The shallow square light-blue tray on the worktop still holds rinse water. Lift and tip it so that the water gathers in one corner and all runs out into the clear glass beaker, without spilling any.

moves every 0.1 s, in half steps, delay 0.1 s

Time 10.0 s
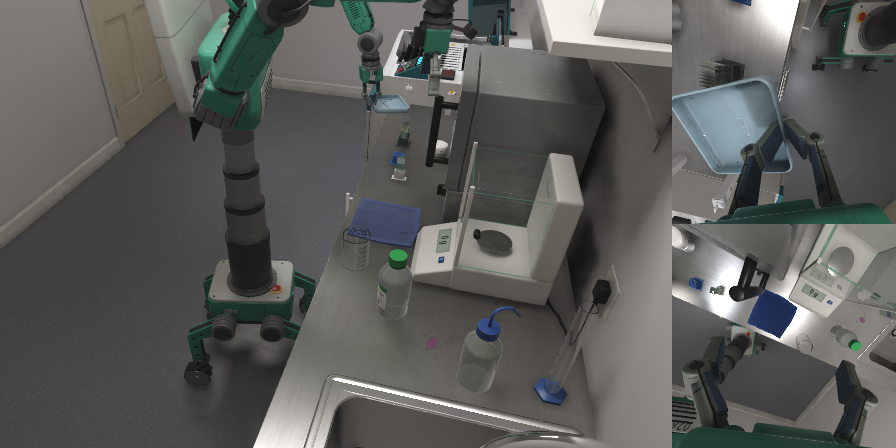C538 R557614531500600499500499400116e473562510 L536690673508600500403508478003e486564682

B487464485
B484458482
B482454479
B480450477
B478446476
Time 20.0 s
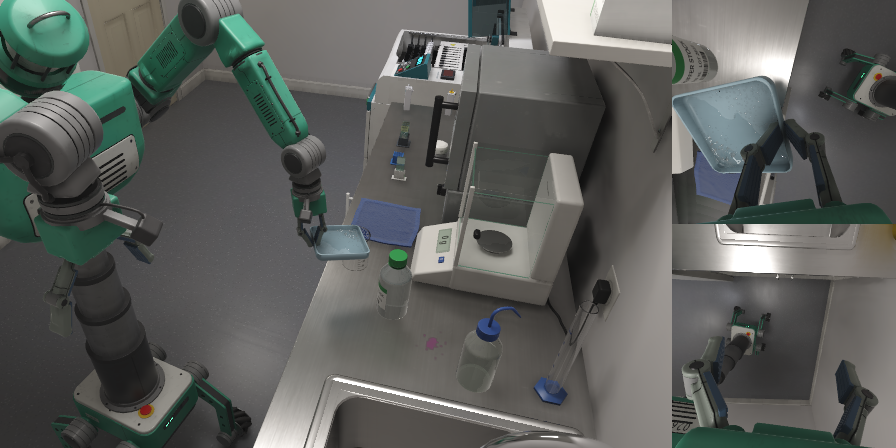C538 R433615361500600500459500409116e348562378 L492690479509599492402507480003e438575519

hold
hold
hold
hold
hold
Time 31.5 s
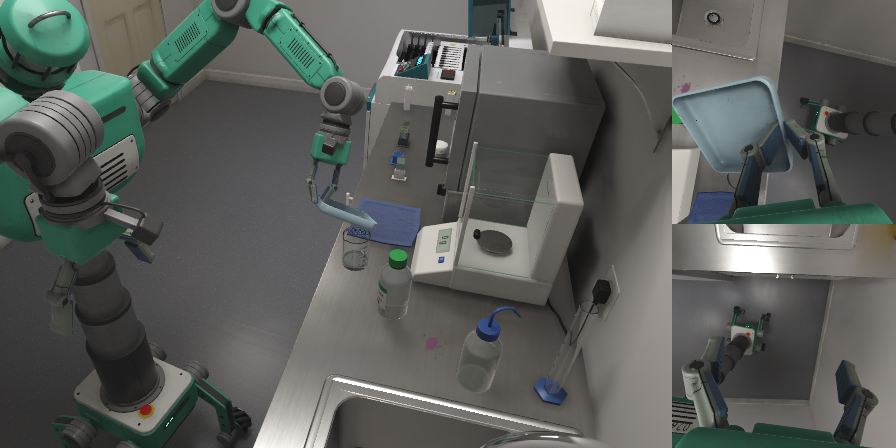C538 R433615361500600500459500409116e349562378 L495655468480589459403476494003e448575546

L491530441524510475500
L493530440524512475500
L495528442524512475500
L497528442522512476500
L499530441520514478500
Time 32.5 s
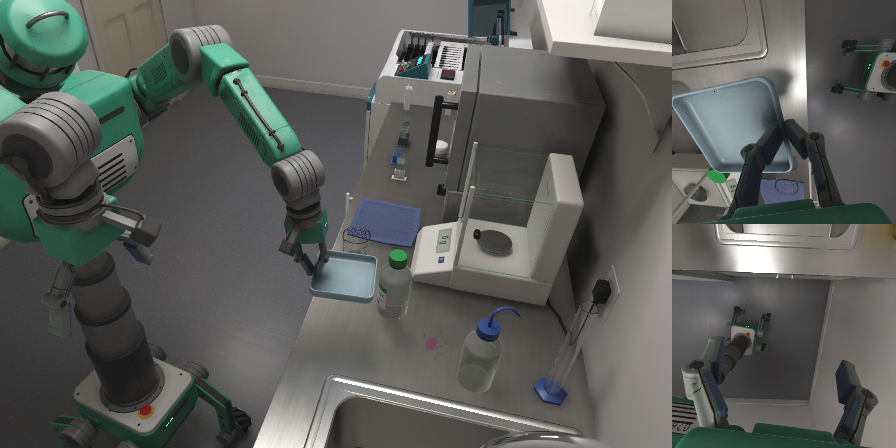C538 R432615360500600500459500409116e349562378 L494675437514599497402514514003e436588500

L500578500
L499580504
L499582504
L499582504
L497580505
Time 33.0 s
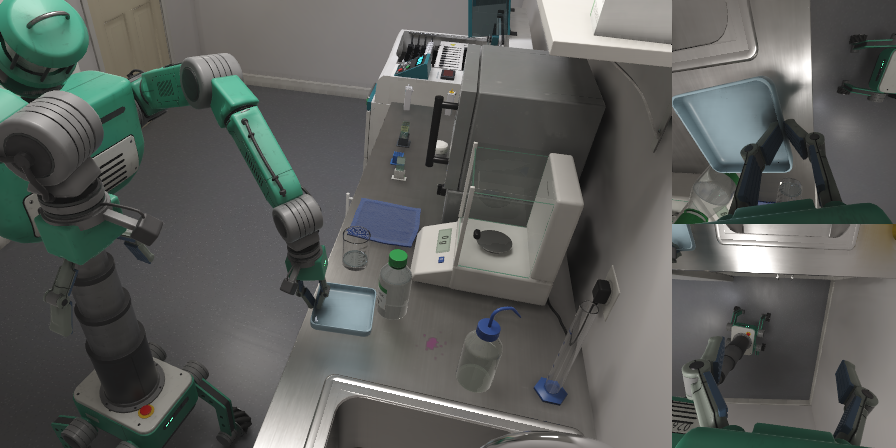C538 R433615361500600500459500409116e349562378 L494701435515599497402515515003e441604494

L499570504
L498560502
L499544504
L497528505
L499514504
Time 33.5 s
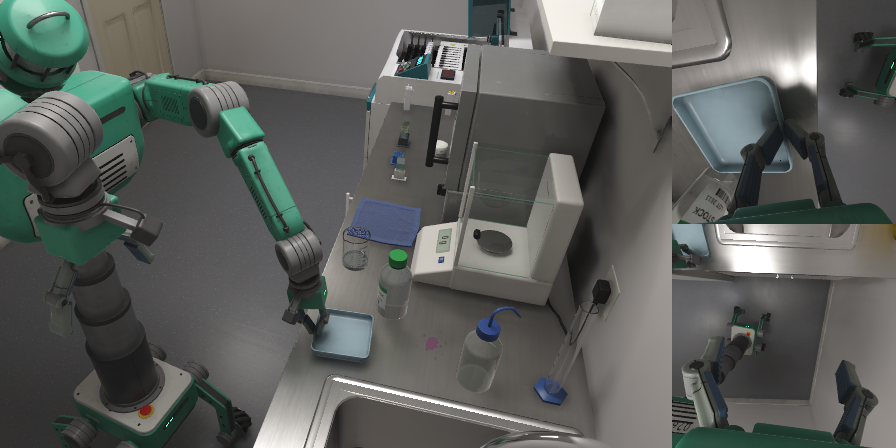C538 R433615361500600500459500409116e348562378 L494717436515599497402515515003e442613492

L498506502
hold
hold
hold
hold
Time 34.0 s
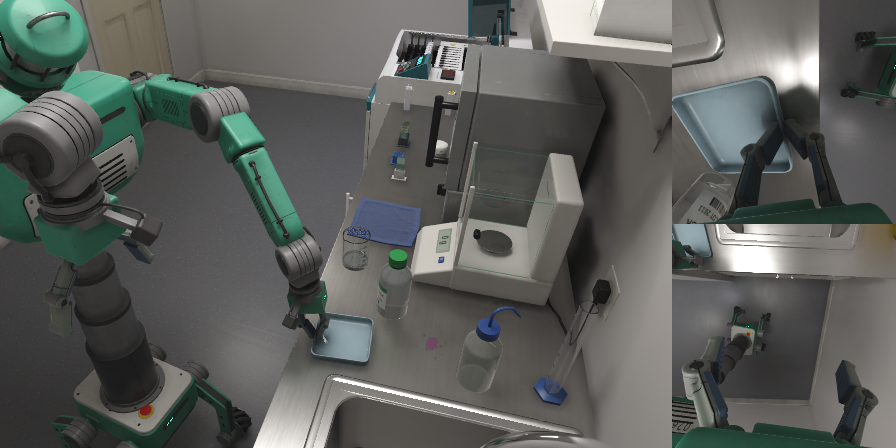C538 R433615361500600500459500409116e348562378 L494720436515599497402515515003e443615491

L499496504
L499496508
L499496508
hold
hold
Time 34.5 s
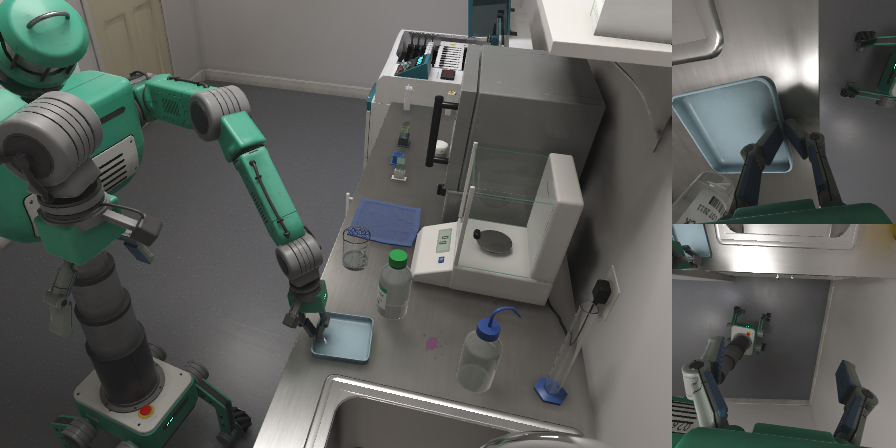C538 R433615361500600500459500409116e348562378 L495720436515599497402515515003e443615491

L498496502500500498520
Le507510505
hold
hold
hold
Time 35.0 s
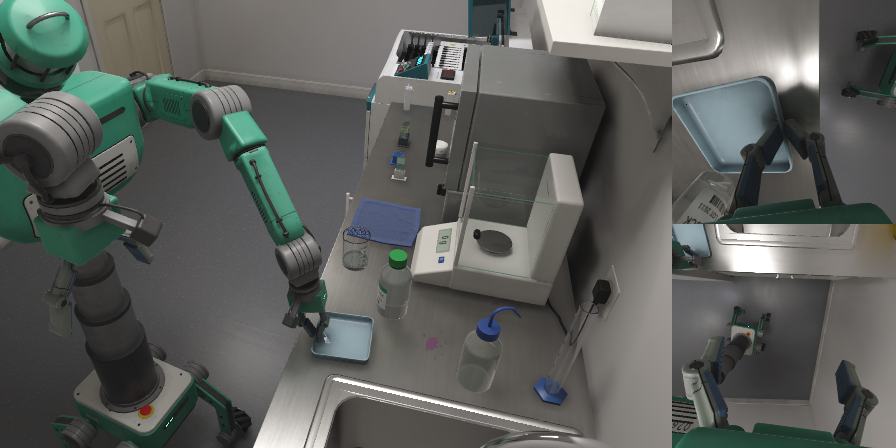C538 R433615361500600500459500409116e348562378 L495720436516599497403516515003e443615492

hold
L499496504
L499488504
L499476504
L498460502
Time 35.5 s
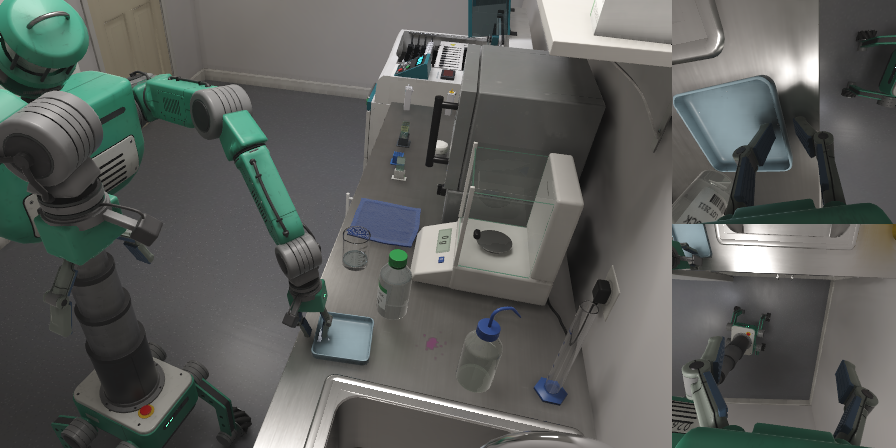C538 R433615361500600500459500409116e348562378 L495719436516599497403516515026e443614492

L496446503500500500503
L493430505498500500503
L483422507498500502510
L471416509
L461418511502500500517
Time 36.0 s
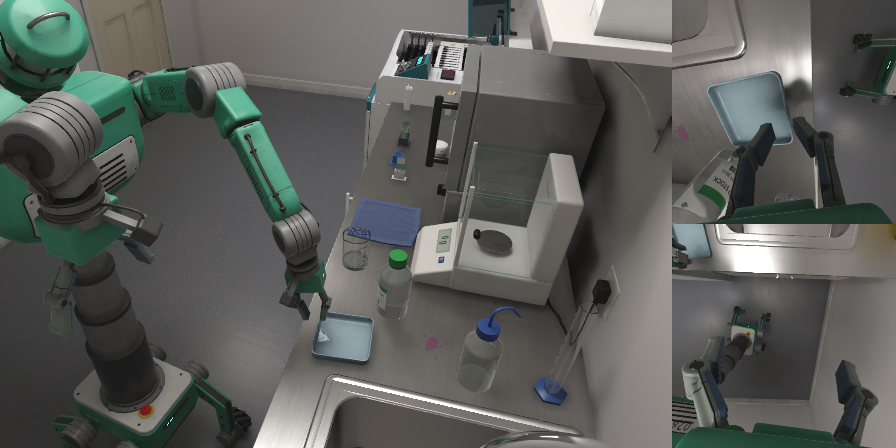C538 R433615361500600500459500409116e348562378 L493704437515599496402516515027e440602495

L457426512
L457438512
L470456512500500502503
L483474507
L493488505
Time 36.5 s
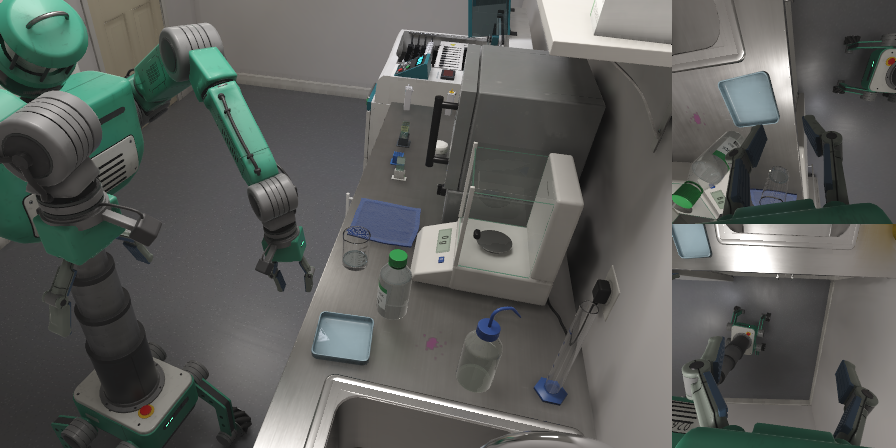C538 R432615361500600500459500409116e349562378 L483686439516599497403516516047e431585498

hold
hold
hold
hold
hold
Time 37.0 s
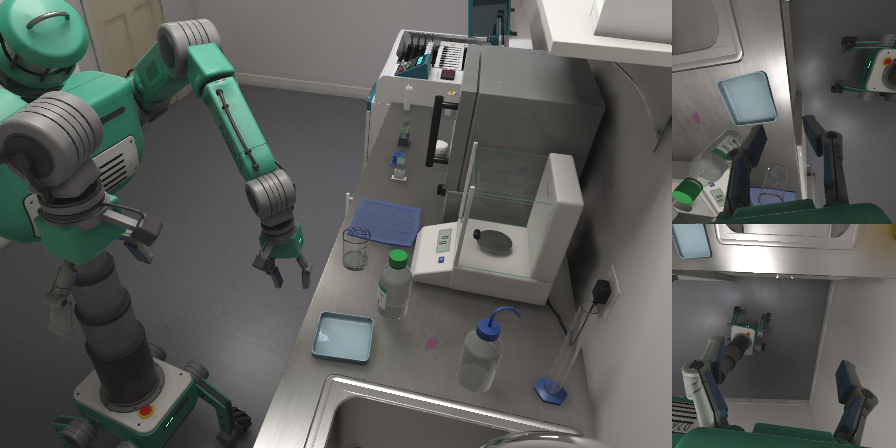C538 R433615361500600500459500409116e349562378 L482685439515599497402516516047e431584499

hold
hold
hold
hold
hold
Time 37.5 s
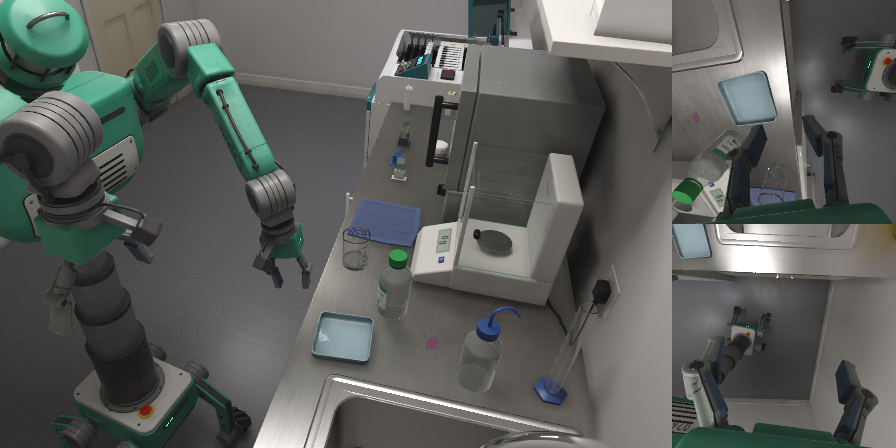C538 R433615361500600500459500409116e349562378 L482685439515599497402515516047e431584499

hold
hold
hold
hold
hold
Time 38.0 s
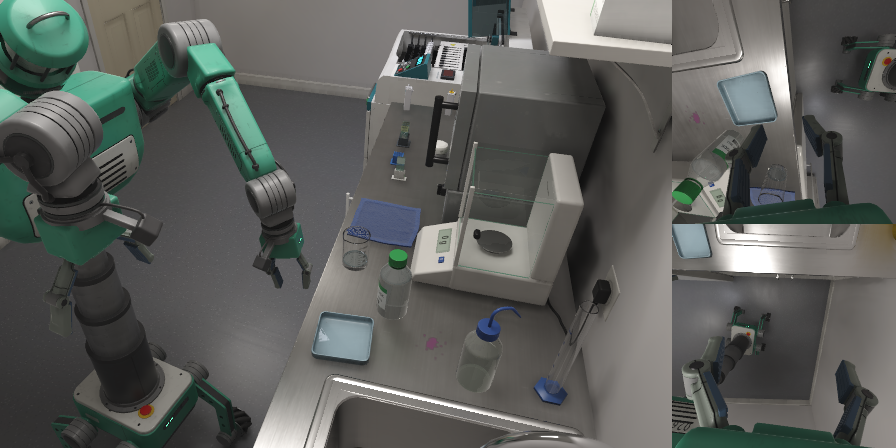C538 R433615361500600500459500409116e349562378 L482685439515599497402515516047e431584499

done
